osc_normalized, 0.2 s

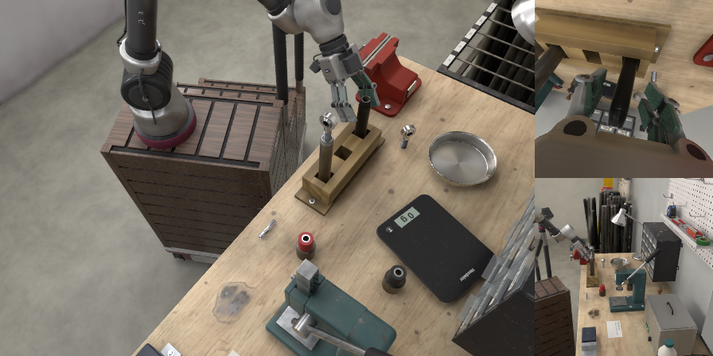R 291 465 145, 44 46 -77, -76 65 -4, 64. Camera 1003 432 950, -51 -15 -84, -18 98 -7

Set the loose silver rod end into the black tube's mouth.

[0.026, 0.015, 0.202, -0.142, 0.003, 0.121, -0.14]
